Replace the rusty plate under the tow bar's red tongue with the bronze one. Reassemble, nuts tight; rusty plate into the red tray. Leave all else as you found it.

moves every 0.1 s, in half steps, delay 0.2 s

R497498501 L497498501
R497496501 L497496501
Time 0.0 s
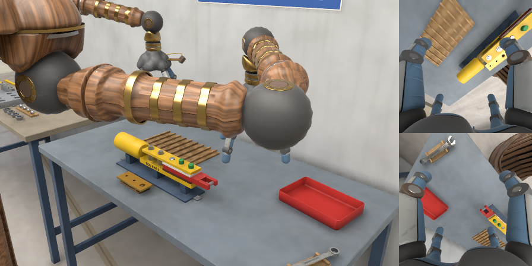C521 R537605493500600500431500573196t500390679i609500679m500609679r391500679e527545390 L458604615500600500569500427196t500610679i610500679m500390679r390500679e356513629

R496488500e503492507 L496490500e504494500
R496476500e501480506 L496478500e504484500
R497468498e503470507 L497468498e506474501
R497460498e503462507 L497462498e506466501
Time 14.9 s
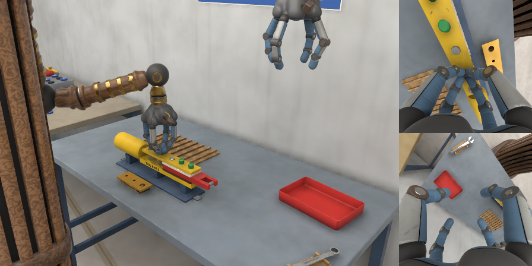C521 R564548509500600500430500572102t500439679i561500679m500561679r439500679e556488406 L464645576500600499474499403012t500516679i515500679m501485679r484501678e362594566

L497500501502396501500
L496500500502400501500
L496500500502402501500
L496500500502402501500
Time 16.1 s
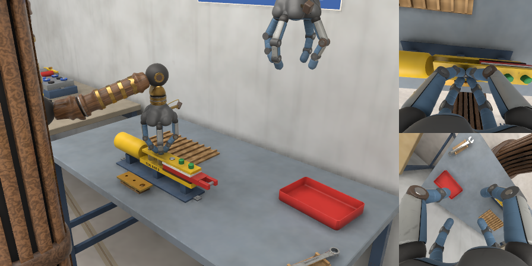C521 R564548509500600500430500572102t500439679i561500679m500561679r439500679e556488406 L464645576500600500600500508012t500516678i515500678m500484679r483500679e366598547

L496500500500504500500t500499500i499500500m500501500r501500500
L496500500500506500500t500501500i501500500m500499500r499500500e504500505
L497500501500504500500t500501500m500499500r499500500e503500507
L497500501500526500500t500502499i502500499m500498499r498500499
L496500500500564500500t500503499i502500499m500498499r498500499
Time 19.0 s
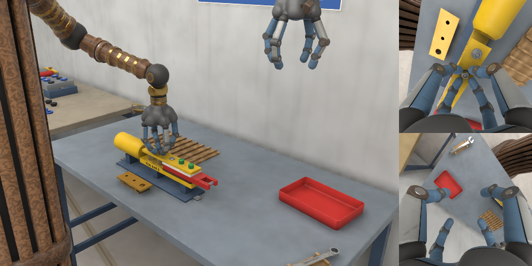C521 R564548509500600500430500572102t500439679i561500679m500561679r439500679e556488405 L464645576500600501476499597027t500523679i523500679m500477679r477500679e382541631

L496498500499606502500
L497498501498606499500
L497498501498608499500
L497498501500608500500
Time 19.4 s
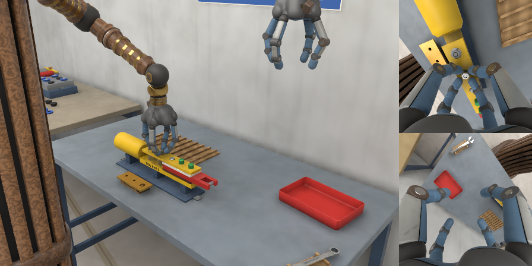C521 R564548509500600500430500572102t500439679i561500679m500561679r439500679e556488405 L464645576500600501555500584027t500523679i523500679m500477679r477500679e395525636

L497498501500606500500
L497498501500606500500
L498498499499606502500
L498498499499606502500e570432483
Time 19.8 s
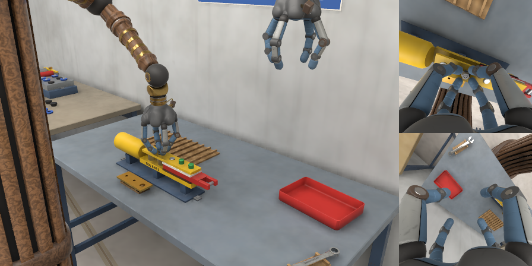C521 R564548509500600500430500572102t500439679i561500679m500561679r439500679e556488405 L464645576500600501597500526027t500523679i523500679m500477679r477500679e405514637

L497498501498606499500
L497498501498578499500
L496498500500534500500
hold
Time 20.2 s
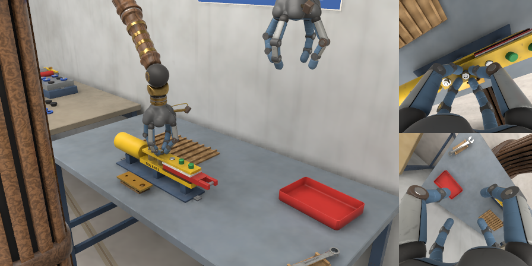C521 R564548509500600500430500572102t500439679i561500679m500561679r439500679e556488405 L465645576501600500580500441027t500523679i523500679m500477679r477500679e421498633

hold
Lm500501500
L498502499500496500500t500495500i496500500m500505500r505500500
L498502499500494500500
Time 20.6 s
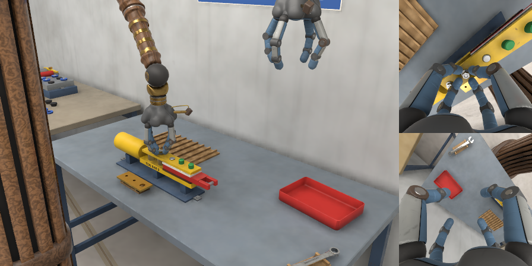C521 R564548509500600500430500572102t500439679i561500679m500561679r439500679e556488405 L464645576500600500575500434027t500523679i523500679m500477679r477500679e422497632

L497500498500494500500t500495500i496500500m500506500r505500500
L496500500500488500500t500495500i495500500m500506500r505500500
L496500500500452500500t500501500i495500500m500506500r505500500
L497498501500412500500t500501500i495500500m500501499r503500500
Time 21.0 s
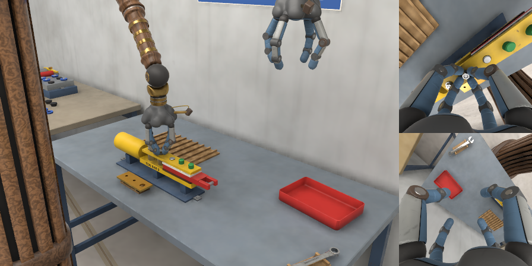C521 R564548509500600500430500572102t500439679i561500679m500561679r439500679e556488405 L464645576500600500578500437018t500519679i520500679m500481679r481500679e422498632

L497500501500396500500t500498499i499500499m499504498r502500499
L497500501501392498500t500492497i492499495m499511494r509501495
L497500501501392498500t500488495i486499492m500517491r516501491
L497500501501394498500t500487493i482499489m500521488r520501488
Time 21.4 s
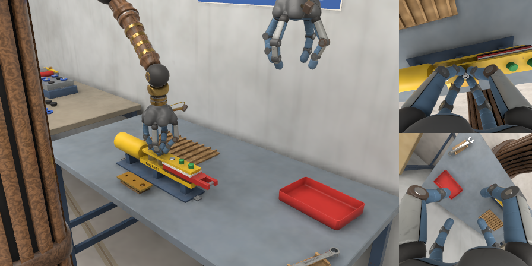C521 R564548509500600500430500572102t500439679i561500679m500561679r439500679e556488405 L464645576499600500599501488017t500518679i517501680m500482680r482499680e412507636

L497498501501394498500
L497498501500394500500e446564491
L497498501500394500500i484498490r519503489
L497498501500392500500
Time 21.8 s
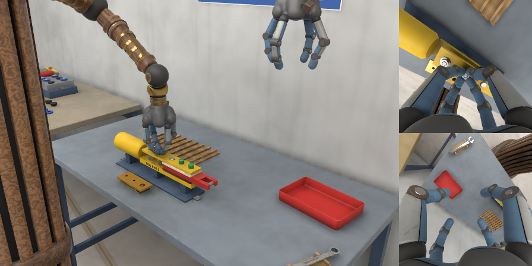C521 R564548509500600500430500572102t500439679i561500679m500561679r439500679e556488405 L464645576500600500576500565012t500515679i515502678m500484679r484498679e397523637

L497498501501392498500
L497498501503394499500
L497498501502394501500i484497490r518504489
L497498501500394500500
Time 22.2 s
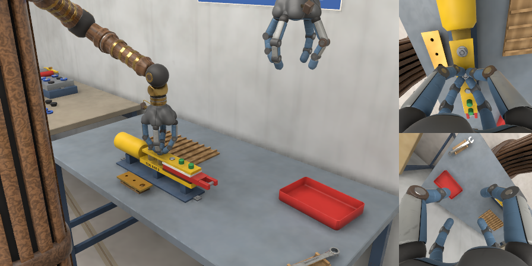C521 R564548509500600500430500572102t500439679i561500679m500561679r439500679e556488405 L464645576500600500503500600012t500515678i515502678m500484679r484498679e384538632

L497498501501394498500
L497498501502394501500
L497498501502392501500
L497498501501392498500
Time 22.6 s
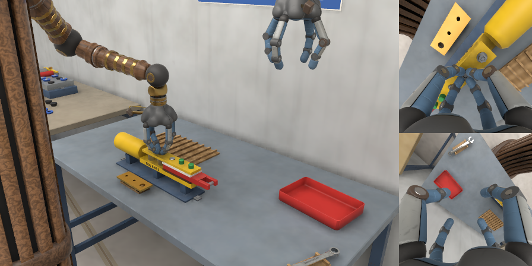C521 R564548509500600500430500572102t500439679i561500679m500561679r439500679e556488405 L464645576500600500422500562012t500515679i516501678m501484679r484498679e370560619

L497498501501394498500i483496491r517504490e473566431
L497498501502394501500
L497498501502394501500
L497498501502394501500
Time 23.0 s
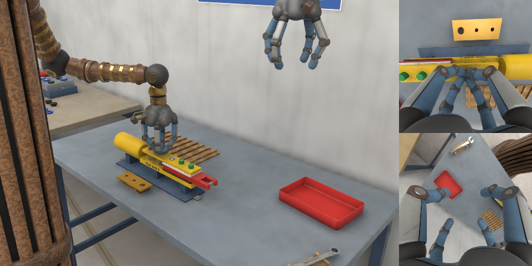C521 R564548509500600500430500572102t500439679i561500679m500561679r439500679e556488405 L464645576500600499400500495012t500515679i516502678m501484679r484498679e364571607

L497498501500394500500
L497498501503394499500
L497498501503394499500
L497498501502394501500
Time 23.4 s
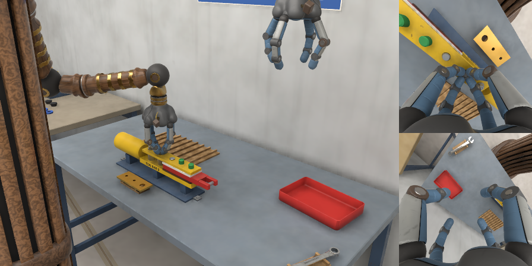C521 R564548509500600500430500572102t500439679i561500679m500561679r439500679e556488405 L464645576500600499436499423012t500516679i516502679m500484679r484499679e361585586

L496498500502394501500
L496498500502394501500t500487492i484495490r517504490
L496498500502394501500
L496498500502394501500
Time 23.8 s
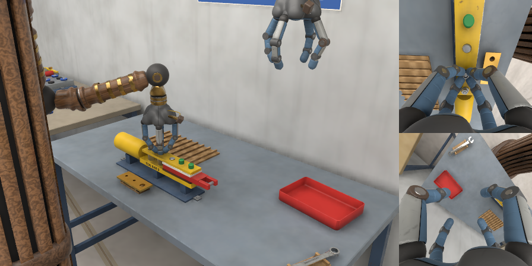C521 R564548509500600500430500572102t500439679i561500679m500561679r439500679e556488406 L464645576500600499513499401012t500516679i516502678m500485679r484499679e362594564

L496498500503396499500
L496498500501398498500
L497498501500400500500
L498498499500404500500
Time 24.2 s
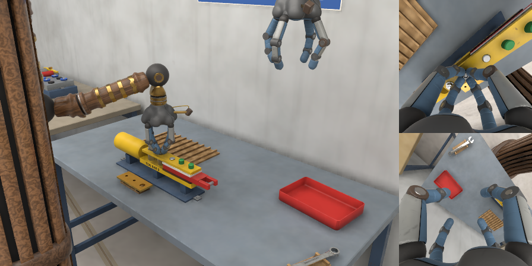C521 R564548509500600500430500572102t500439679i561500679m500561679r439500679e556488406 L464645576500600500587500450012t500516678i515501678m499485679r484499679e365597551

L498498499500432500500t500487493i485495492m502520488
L498498499500472500500
hold
L497498501
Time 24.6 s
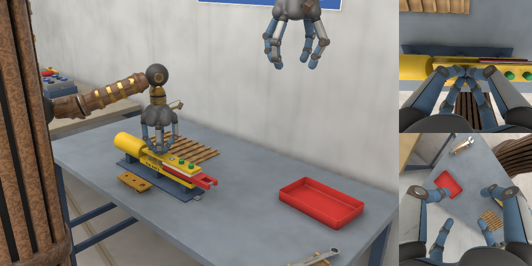C521 R564548509500600500430500572102t500439679i561500679m500561679r439500679e556488406 L464645576500600500600500508012t500516678i515501678m499484679r483499679e366598548

Lt500488493i486496492m502518489r516503491
L497498501500502500500t500495498i494498497m501508496r507501497
L497498501500504500500t500501500i501500500m501500500r499500500
L496498500501506498500m500499500
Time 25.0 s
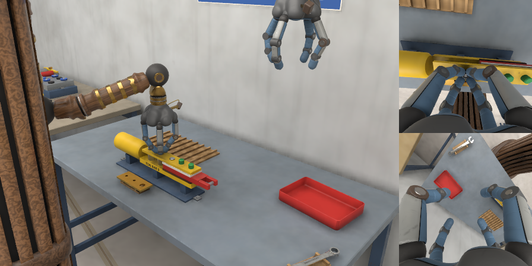C521 R564548509500600500430500572102t500439679i561500679m500561679r439500679e556488406 L464645576500600500600500508012t500516678i515501678m499484679r483499679e366598548

L496500500501508498500t500502500i502500500m500499500r499500500e500498507
L497500501500534500500t500502499i502500499m500499499r498500499e502496511
L498500499500574500500t500504499i504500499m500497499r496500499
L497500498500598500500t500505500i505499500m501494499r495501499
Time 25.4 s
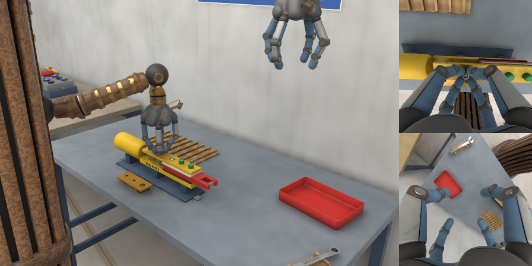C521 R564548509500600500430500572102t500439679i561500679m500561679r439500679e556488406 L464645576500600500600500500017t500518679i517501679m499482680r481499680e365597550

L496498500500606500500m501494499r496501500e495494537
L497498501498606499500i503499501m501496500
L496500502498606499500m500499500
L494500501500606500500
